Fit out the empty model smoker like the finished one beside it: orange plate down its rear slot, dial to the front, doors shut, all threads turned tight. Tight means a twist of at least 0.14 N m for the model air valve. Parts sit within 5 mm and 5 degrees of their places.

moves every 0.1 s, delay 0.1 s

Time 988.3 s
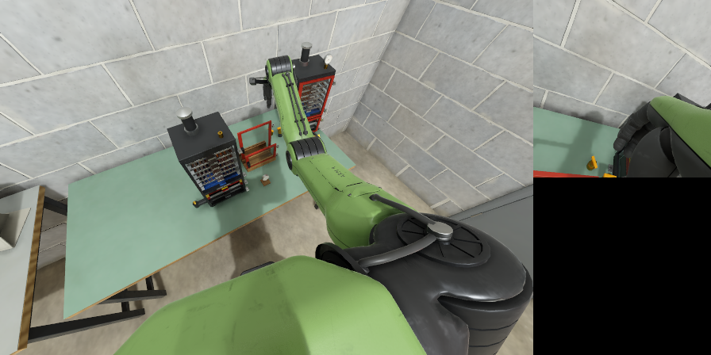C558 R498621417497600506489493599032t515523624i524570625m507570625r490540566e523594322 E481558

R493552480500491495500
R494551478500491495500
R495550476499492495500
R496549474499492496500
R496548473500492496500
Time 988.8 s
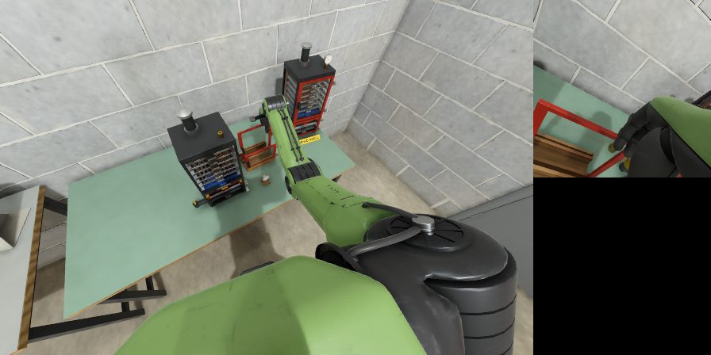C558 R496647407505600506474496596032t515523624i524570625m507570625r490540566e523608312 E481558

R497548471500491496500
R497547469499491496500
R498546467499492496500
R498544466499492496500
R499542466499492497500
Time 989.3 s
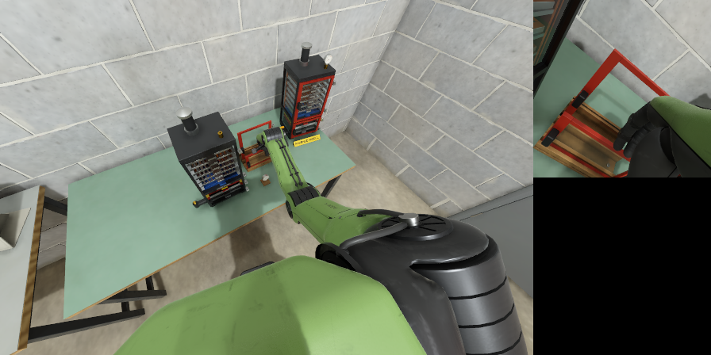C558 R495672391512599506459499591032t515523624i524570625m507570625r490540566e524620298 E481558

R499538467500493497500
R500530473500495498500
R500520480500496498500
R500511489
hold
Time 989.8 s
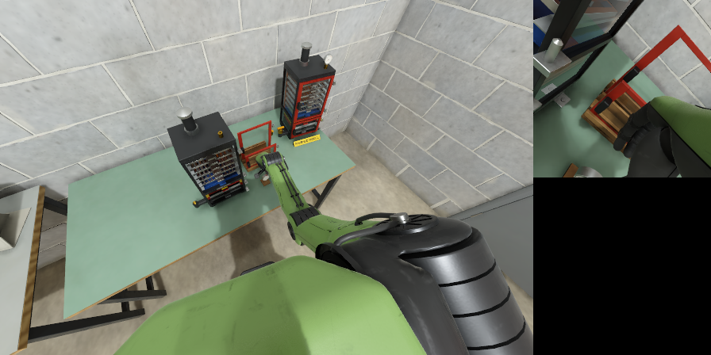C558 R495689377516598507450502586032t515523624i524570625m507570625r490540566e525627286 E481558

R500501499
hold
hold
R500503500500501500500
R501507500500502501500
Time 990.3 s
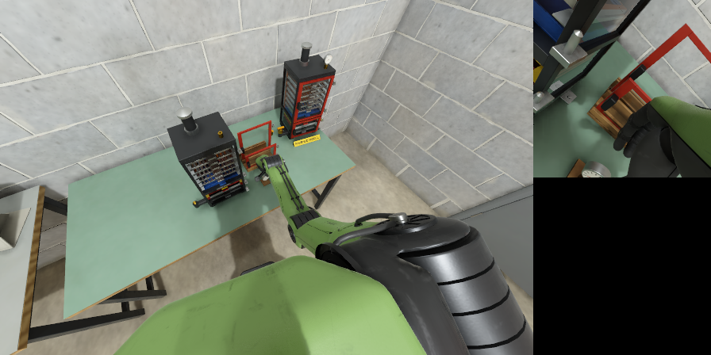C558 R495690376516598507449502586032t515523624i524570625m507570625r490540566e525627285 E481558

R501512501
R501515501
R501516500
R501516499
R500515499
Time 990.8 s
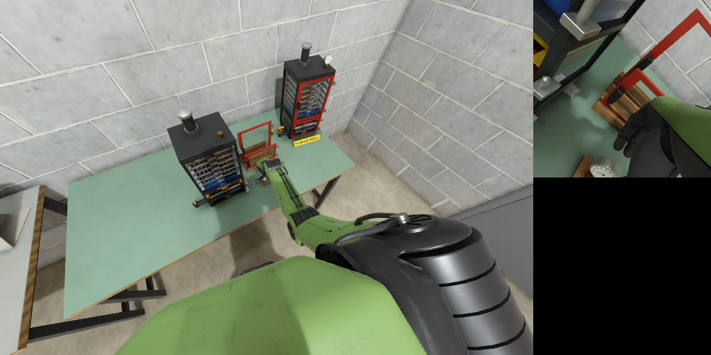C558 R495697376515599507451502587032t515523624i524570625m507570625r490540566e525626287 E481558

R500513499
R500508499
hold
hold
Rt500504500i500496500m500495500
Rt500505500i500495500
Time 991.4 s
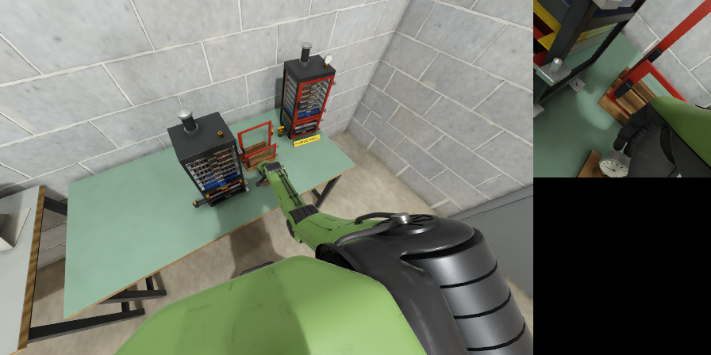C558 R495701375515599507450502587032t515523624i524570625m507570625r490540566e525625288 E481558

Rt500505500i500495500m500495500
Rt500505500i500495500m500494500
Rt500504500i500495500m500495500
Rt500504500i500495500m500494500
Rt500504500i500495500m500494500
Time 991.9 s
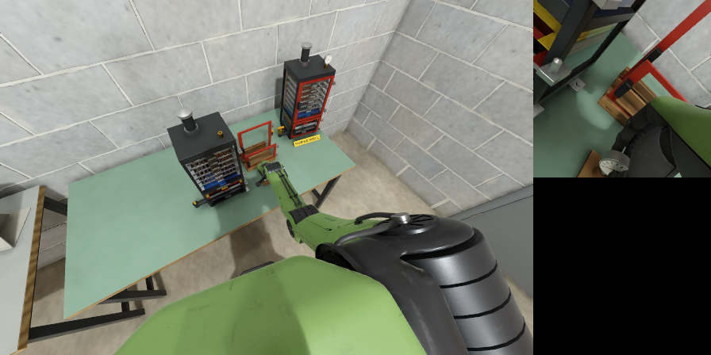C558 R495701375515599507450502587016t515531624i524562625m507561626r490540566e525626288 E481558

Rt500504500i500495500m500494500
Rt500505500i500495500m500494500
Rt500504499i500498499m500498499
Rt501511496i499496498m499495497r500500498
Rt502518493i498493497m499492495r500500497
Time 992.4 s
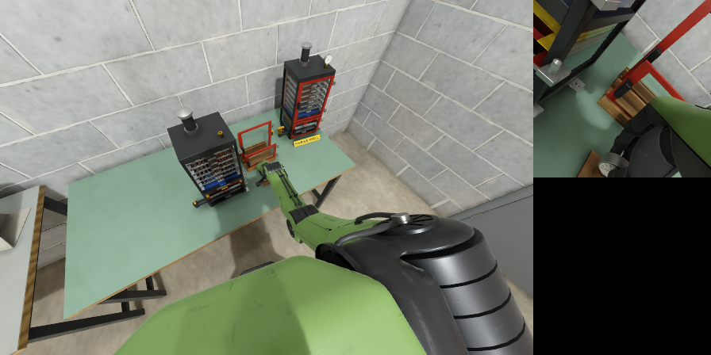C558 R495701375515599507450502587009t515533625i524557626m507556626r490540566e525626288 E481558

Rt502519493i498492497m499491495r500500497
Ri498490496m499491495r500500497
Rt501518494r500500497
Rr500500497
Ri499491497m500491496r500500497
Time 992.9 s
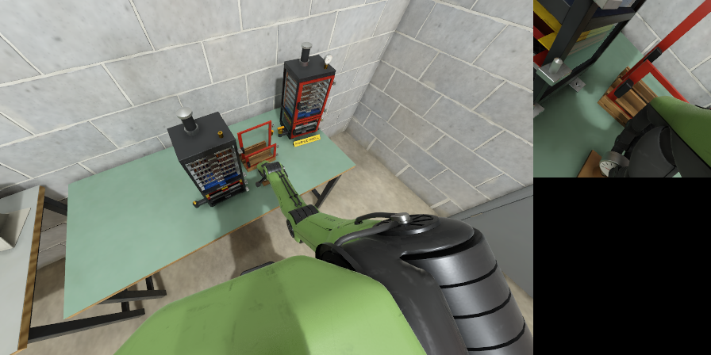C558 R495701375515599507450502587007t515535624i523557625m506556625r490540561e525626288 E481558

Rr500498498
hold
hold
Rr500499500
hold
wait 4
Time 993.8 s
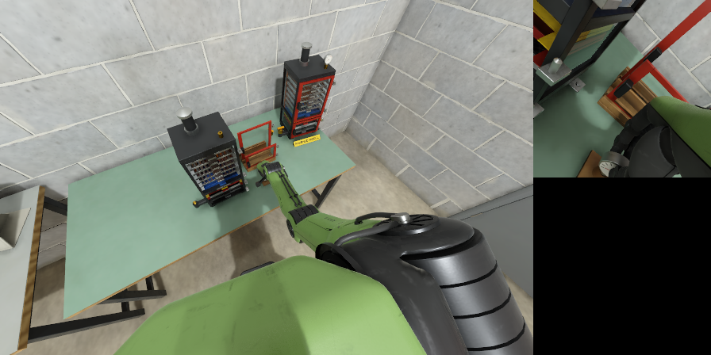C558 R495701375515599507450502587007t515535624i524557625m507556626r490538559e525625288 E481558

hold
R499492501
R499483502
R499476501
R500475500
R500476500
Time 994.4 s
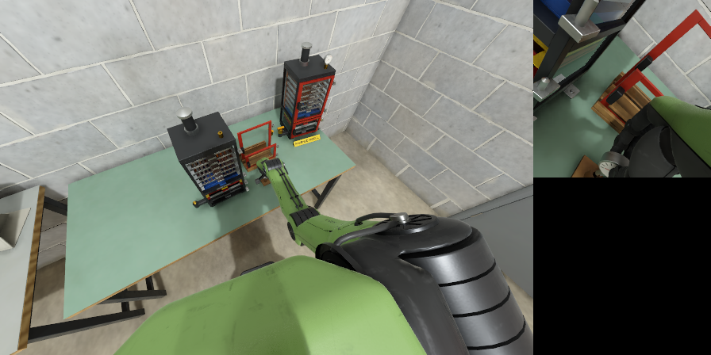C558 R495694376515599507450502587007t515535624i524557625m507556626r490538559e525626287 E481558

R500479500
R500488499
hold
hold
hold
E495491
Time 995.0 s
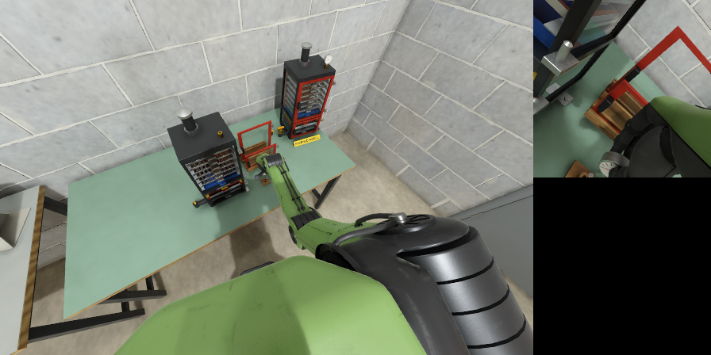C558 R495688376515599507450502587007t515535624i524557625m507556626r490538559e526627285 E481558

E479468
E459438
E444416
E444415
E458437
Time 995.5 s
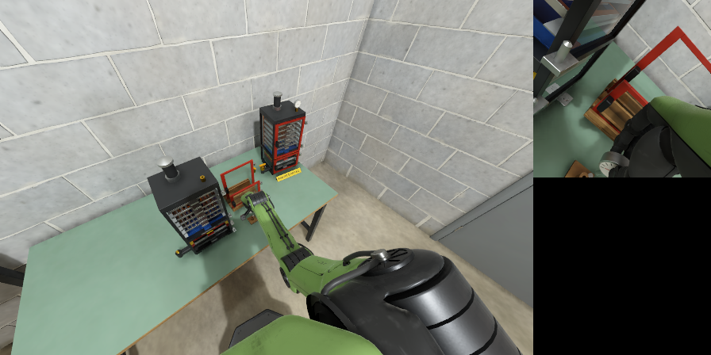C544 R473692370514599509437502578007t515535624i524557625m507556626r490538559e517632285 E472545

hold
hold
hold
hold
hold
hold
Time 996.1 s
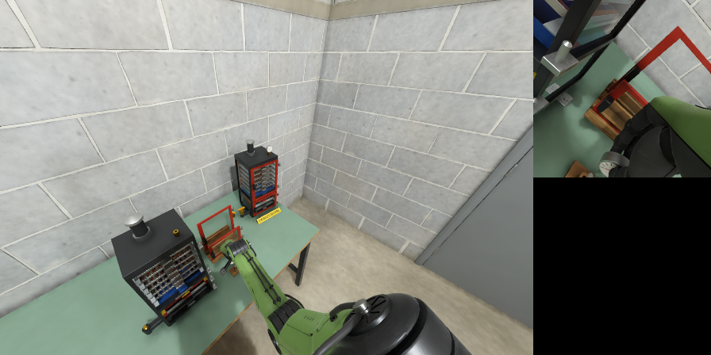C534 R456696365513599511429502570007t515535624i524557625m507556626r490538559e511636286 E466535

R501491507500501500500
R502481516500502499500
R503469525501503499500
R504463529501504498500
R506457531501504498500
R507454530501505498500
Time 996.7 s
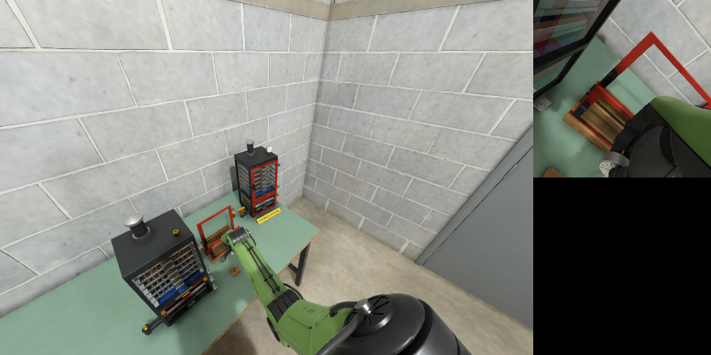C534 R458685374515598511432502573007t515535624i524557625m507556626r490538559e510633292 E466535

R508453528501505499500
R509452527501505499500
R510452525501505499500
R511451524501506499500
R512451521500506499500
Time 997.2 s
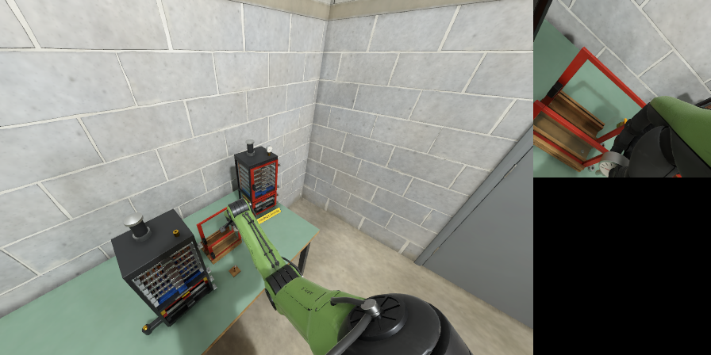C534 R462661388518598511438502578007t515535624i524557625m507556626r490538559e509625305 E466535

R513450519500506499500
R514450516501506499500
R515449515501507500500
R516448513501507500500
R517448511500507500500
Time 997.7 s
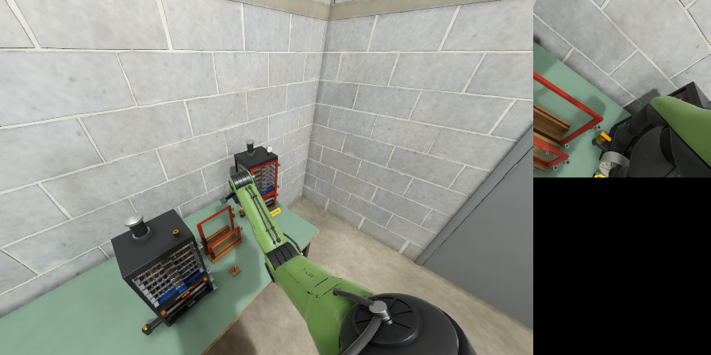C534 R468636397520598510447502585007t515535624i524557625m507556626r490538559e509615316 E466535

R517448508500507500500
R518448506500507501500
R519448504500507501500
R521449502500508501500
R521451499500508501500
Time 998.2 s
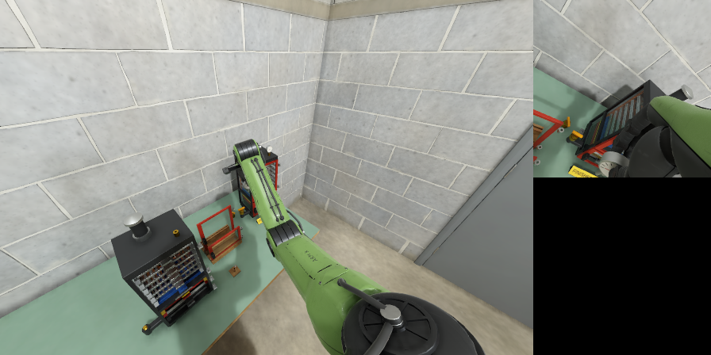C534 R477609401520598508458501591007t515535624i524557625m507556626r490538559e510603325 E466535

R520454497500507501500
R516463496500506501500
R512474497500504501500
R506487498
R502495499500501500500
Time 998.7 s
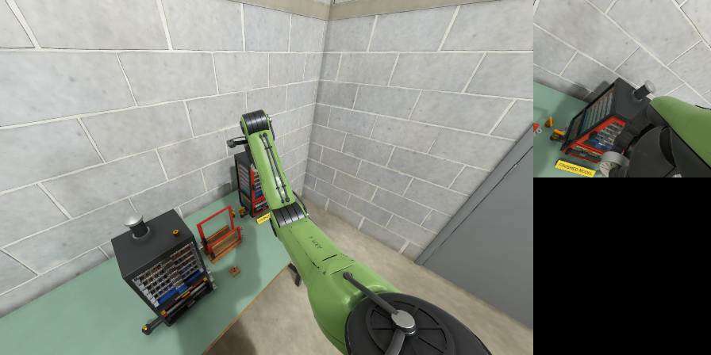C534 R486589400518598506469500595007t515535624i524557625m507556626r490538559e512593332 E466535

hold
hold
hold
R500500500 B497500507
B491500520
B484500536
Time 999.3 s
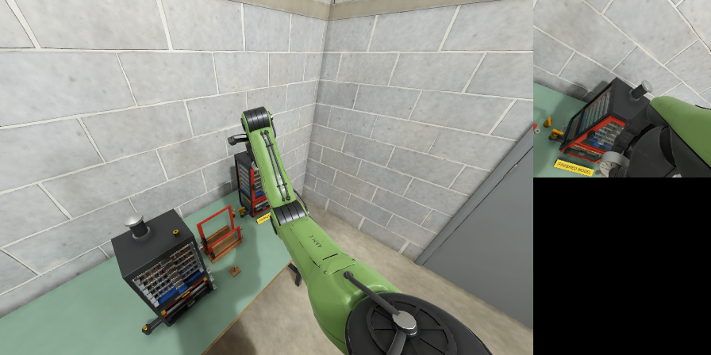C534 R486588400518598506469500595007t515535624i524557625m507556626r490538559e512592332 E466535

R499498497 B478499549
R499498497 B474499561
R498499498 B470498570
R499500500500500500500 B467498575
B465497579
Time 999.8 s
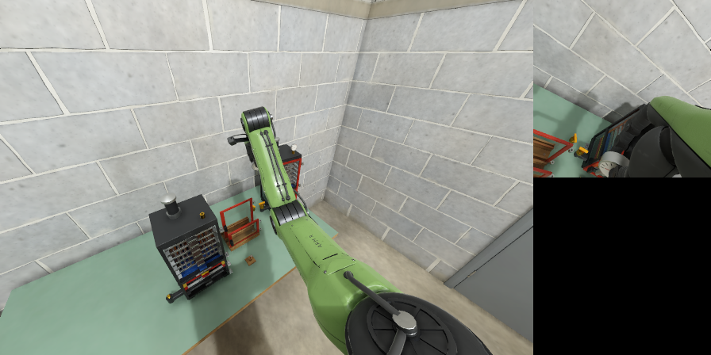C534 R486587400518598506469500595007t515535624i524557625m507556626r490538559e512592332 E466535

B465497579
B466498576
B469498568
B472498562
B477499552
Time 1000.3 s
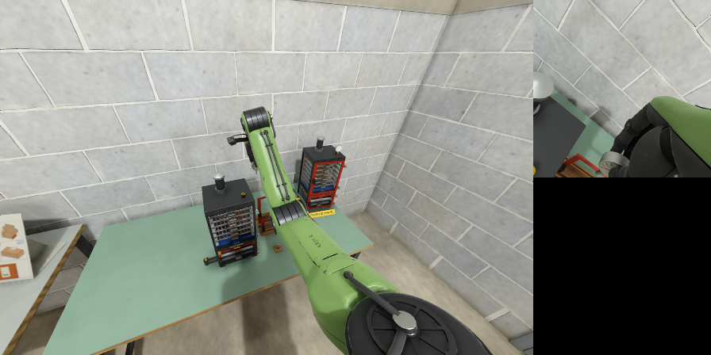C534 R486587400518598506469500595007t515535624i524557625m507556626r490538559e512592332 E466535

B483499537
R501500501 B490499523
B496500511
R501501502
hold
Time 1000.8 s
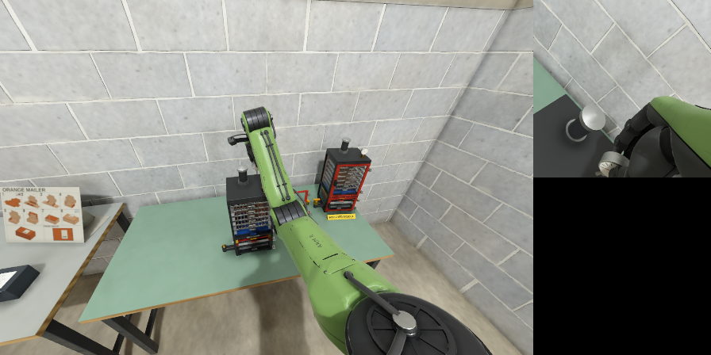C534 R486587400518598506469500595007t515535624i524557625m507556626r490538559e512592333 E466535

R500500500
hold
hold
hold
hold
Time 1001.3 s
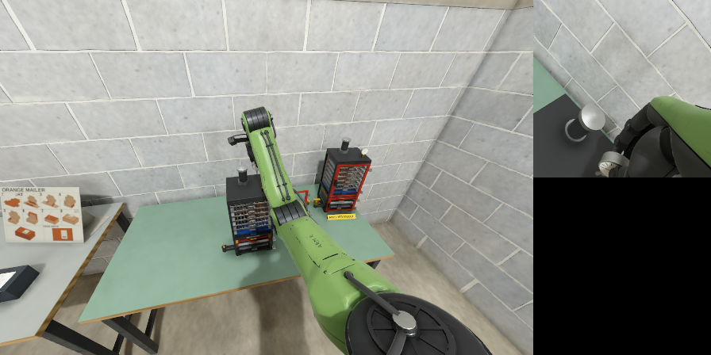C534 R486588400518598506469500595007t515535624i524557625m507556626r490538559e512592332 E466535

R503507501500502500500
R507515501500504500500
R511522501500506500500
R513524501500506500500
R512521501500506500500
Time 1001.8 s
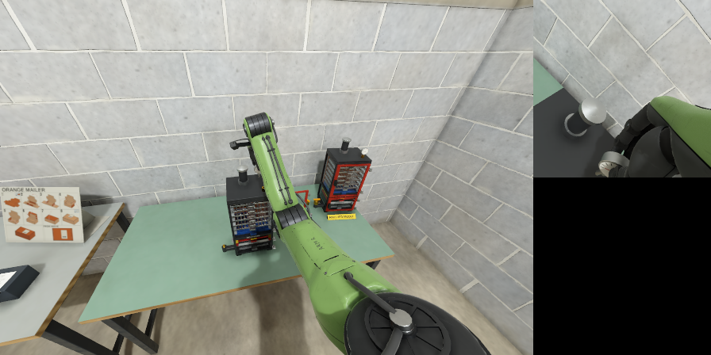C534 R489593400518598505474500596007t515535624i524557625m507556626r490538559e515596331 E466535

R509516500500504500500
R505508500500502500500
R502504500500501500500
R500501500
hold
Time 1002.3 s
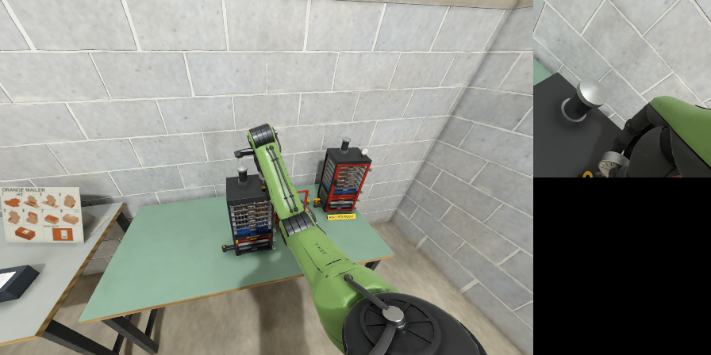C534 R493600401518598504480500598007t515535624i524557625m507556626r490538559e519600329 E466535

hold
R499504501498500500500
R499509501496500499500
R499512502496500499500
R500510502497500499500
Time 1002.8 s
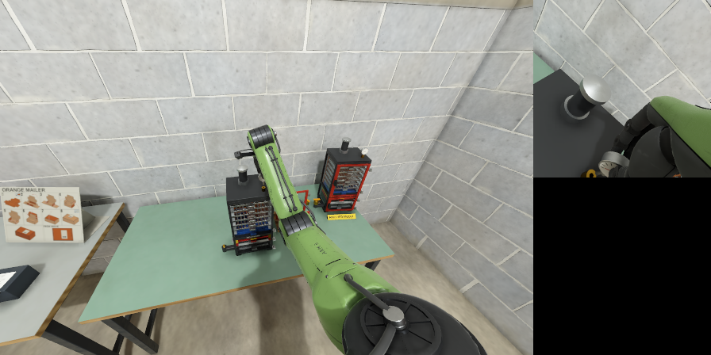C534 R493602401519598500480504598007t515535624i524557625m507556626r490538559e518600329 E466535

R500506501
R500502500499500500500
hold
hold
R500500500
R500502500
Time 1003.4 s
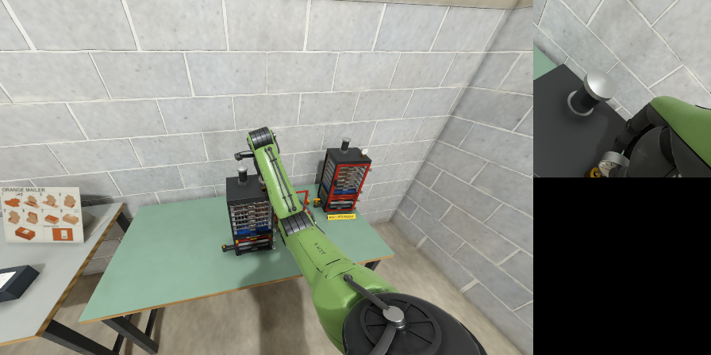C534 R493605401519598498480506598007t515535624i524557625m507556626r490538559e518600329 E466535

R500505499
R500506498501499499500
R499505498
R499503499
hold
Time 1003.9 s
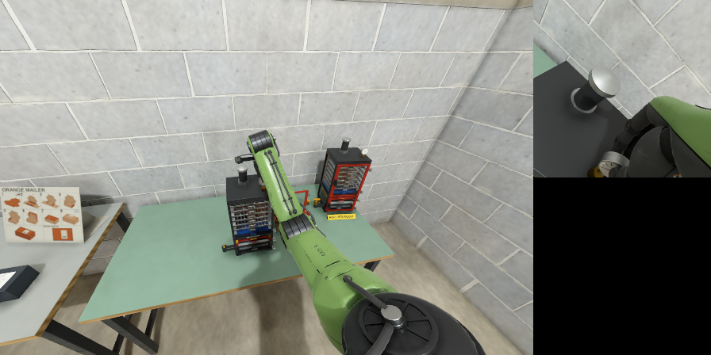C534 R492607401520598499479506598007t515535624i524557625m507556626r490538559e518602328 E466535

hold
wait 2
R500502500501500500500
R500505499503500501500
R500507499504501501500
R500506499503501501500
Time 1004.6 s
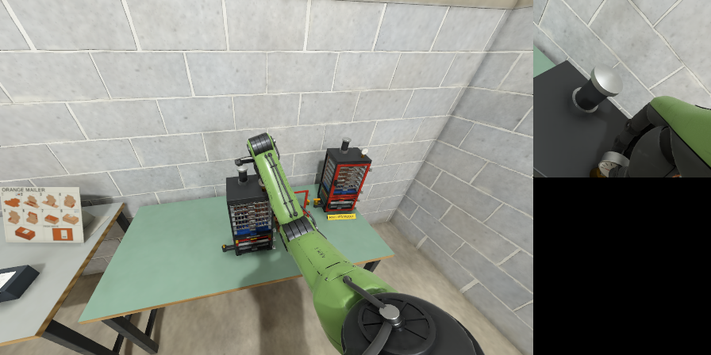C534 R492609401519598501479503598007t515535624i524557625m507556626r490538559e519603327 E466535

hold
R500501500501500500500
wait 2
Rt501514496i499494498m499493497
Rt500505499i500498499m500498499
R499501500t500499500i500501500m500501500
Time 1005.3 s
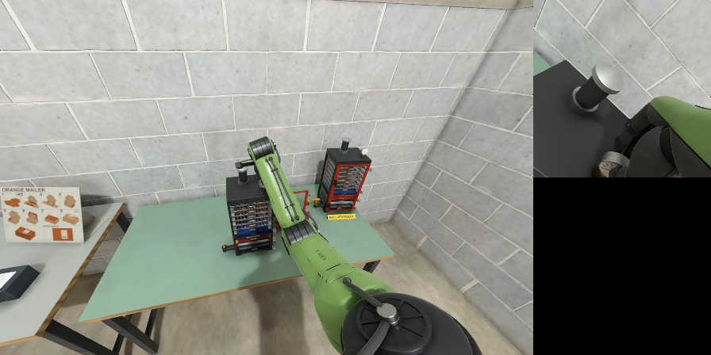C534 R493610401518598503480500598007t515535624i524557625m507556626r490538559e520605326 E466535

Rt500498500i500502500m500502500
Rt500497500i500503500m500503500
Rt500496500i500504500m500504500
Rt500492500i500509500m500510500r500501503
Rt500494500i499508500m500508499r500501504
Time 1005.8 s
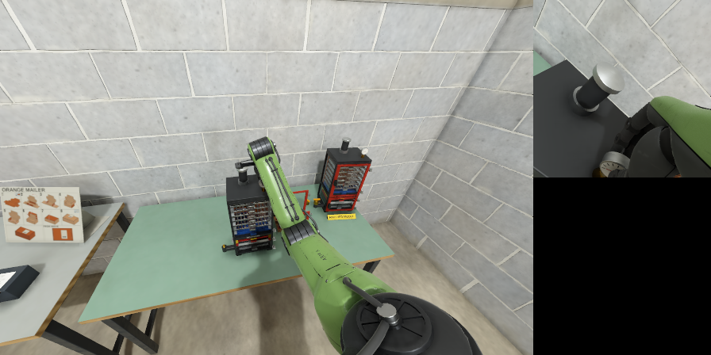C534 R492610401518598503480501598015t515531625i525561625m507560626r490538559e520606326 E466535

Rr500501505
Rr500501504
Rr500501503
Rr500501502
Rm499500500
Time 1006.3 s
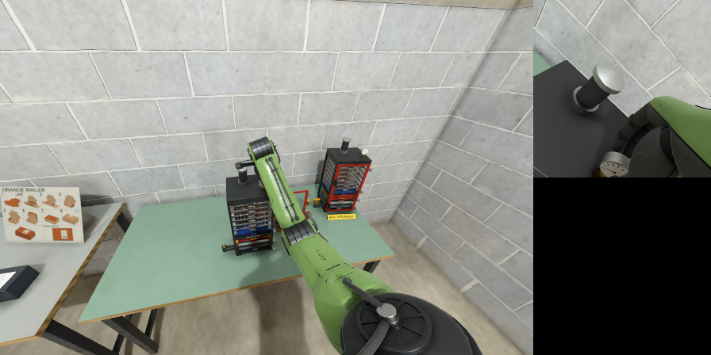C534 R492610401518598503480501598029t515525625i524568625m507568625r490539565e520606326 E466535

hold
hold
R500492500
R500485500
R500478500
R500476499500500500500
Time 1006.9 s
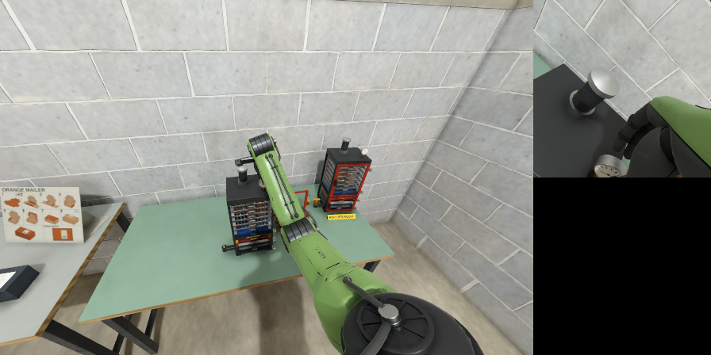C534 R492606401518598503480500598029t515525625i524568625m506568625r490540566e520604327 E466535

R500478500
R500483499500500500500
R500491500
hold
R500500500
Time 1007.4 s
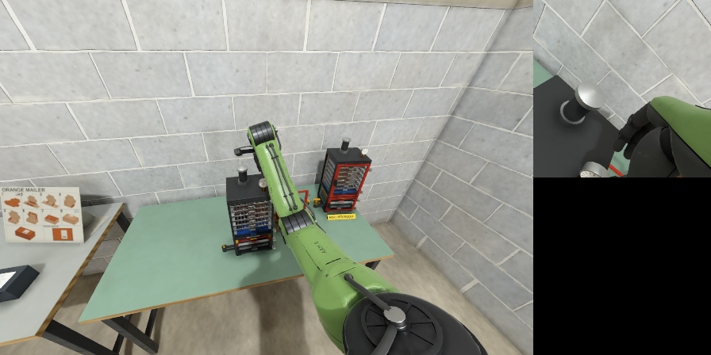C534 R493598401518598503480500598029t515525625i524569625m506568625r490540566e518599330 E466535

R500500500500500500500
E502502
E512518
E528545
E544570
E549579
E540563
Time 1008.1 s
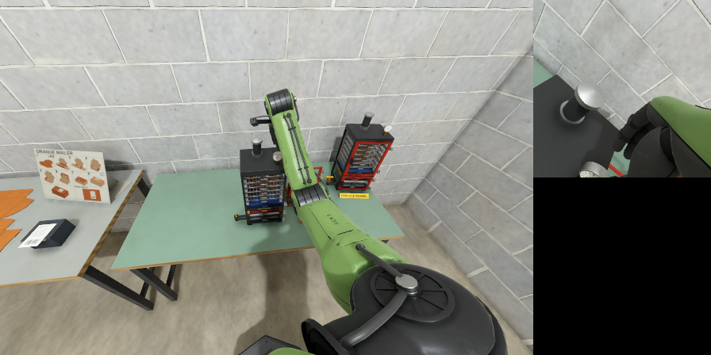C545 R512594402518598501491500600029t515525625i524568625m506568625r490540566e529595328 E472545

hold
hold
hold
hold
hold
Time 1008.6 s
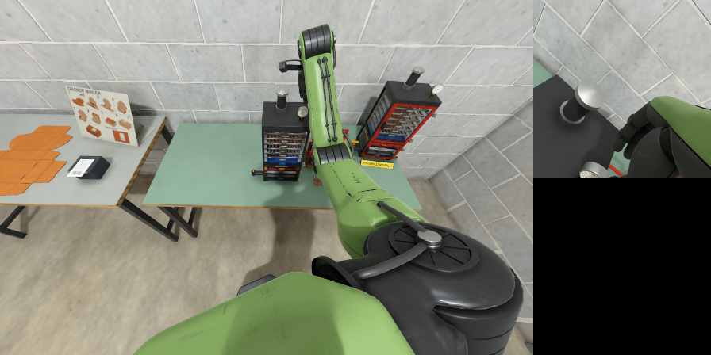C555 R532591401518598499502500600029t515525625i524569625m506568625r490540566e540592326 E478555

hold
R499499500
R497498502503499500500
R494497505506498501500
R491496508509498501500
R489495509512497501500
R488494509513496502500
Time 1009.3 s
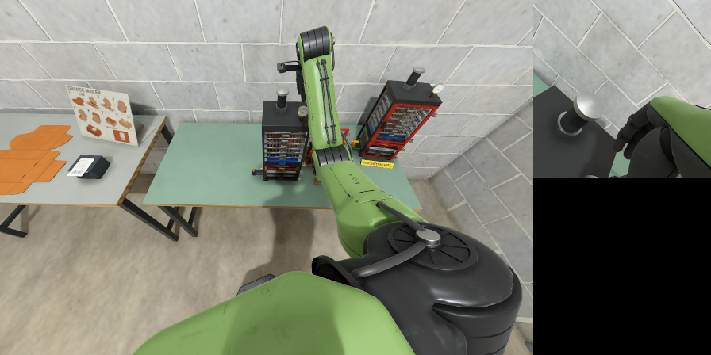C555 R529589404517598509500491600029t515525625i524569625m506568625r490540566e540593326 E478555

R488493508512497502500
R490494506510497502500
R493496504507498501500
R496497502504499501500
hold
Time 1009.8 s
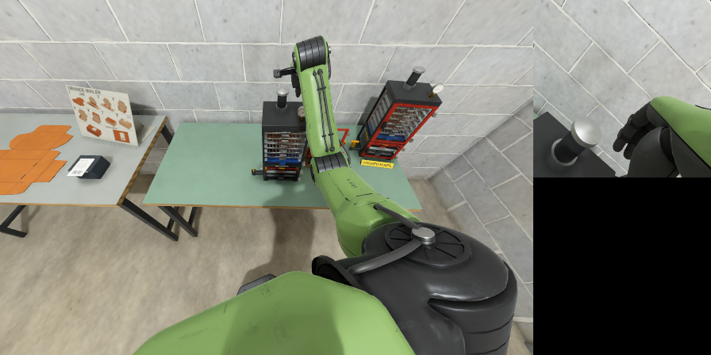C555 R524586408513596526495474596029t515525625i524569625m506568625r490540566e540597323 E478555

R499500500
hold
B500500499
B502500490
B505500473
R501500500 B509500454
R503501501 B512499440
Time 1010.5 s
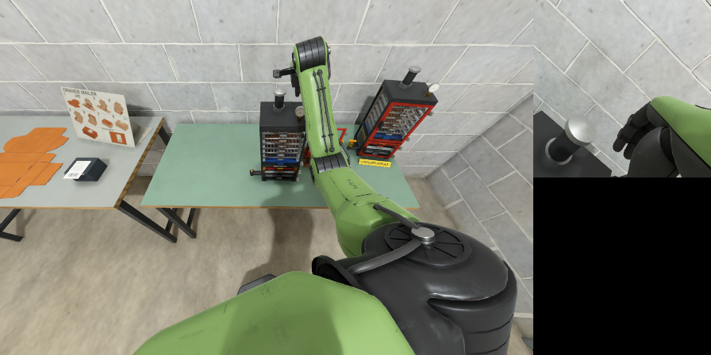C555 R524586408513595527495473596029t515525625i524569625m506568625r490540566e540597323 E478555

R503501501500500500500 B513499434
B512499436
B510499447
B508500462
R498499499 B504500481
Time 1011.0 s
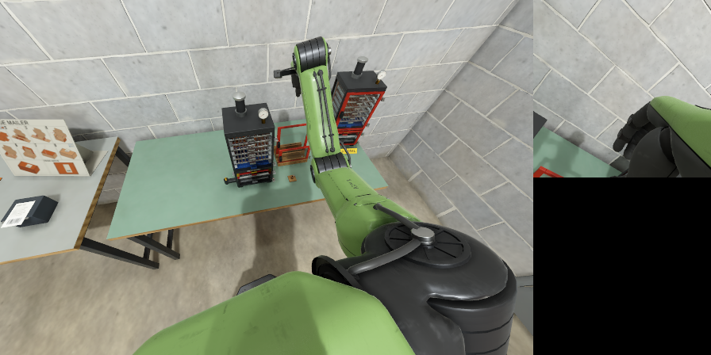C555 R525586408513595527496473596029t515525625i524569625m506568625r490540566e540597323 E478555

B507500490
R498499499 B518500485
B534499471
B547498458
R501505507 B557497451
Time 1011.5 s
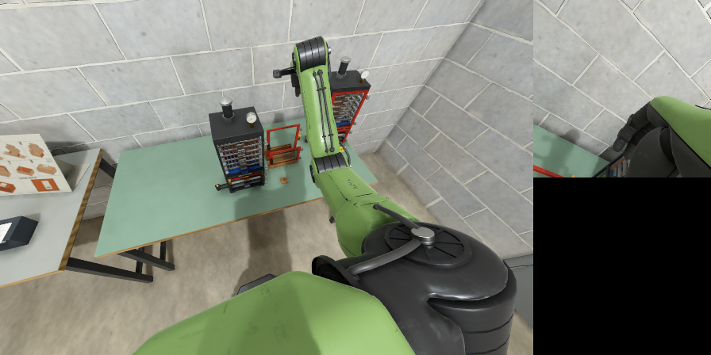C554 R524585408513595528495473596029t515525625i524569625m506568625r490540566e540597325 E478555

B562497448
B562497447
B556497451
B547498459
B534499472
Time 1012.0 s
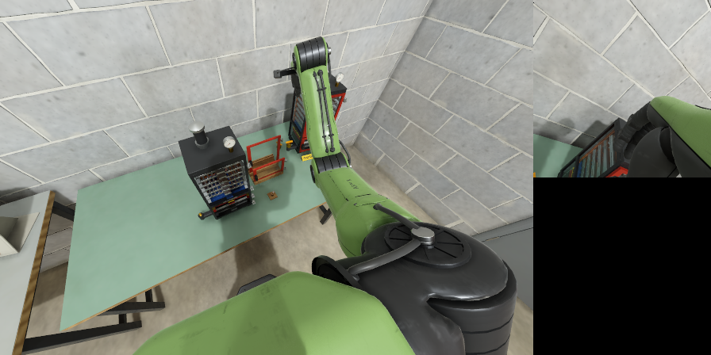C555 R525587408513595527496473596029t515525625i524569625m506568625r490540566e540597322 E478555

R500498497 B518499485
R499497496
hold
hold
R500500500
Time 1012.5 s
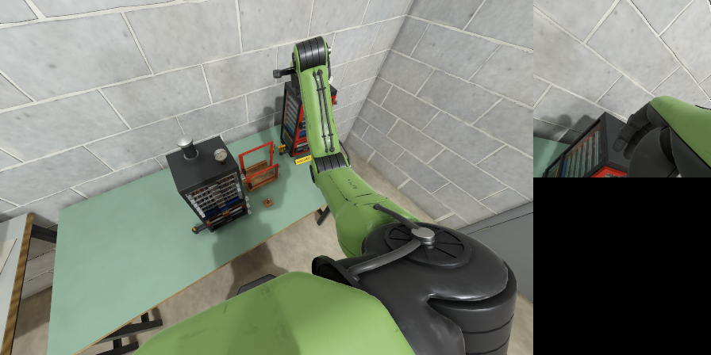C555 R524586408513595527495473596029t515525625i524569625m506568625r490540566e540597323 E478555

hold
hold
hold
hold
hold
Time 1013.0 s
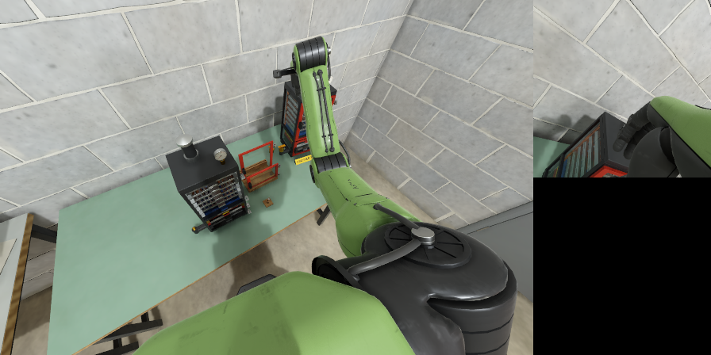C555 R524586408513595527495473596029t515525625i524569625m506568625r490540566e540597323 E478555

hold
R498512499498499499500 B500500500
R496524496497498498500
R494538491495497497500
R493545489494496496500
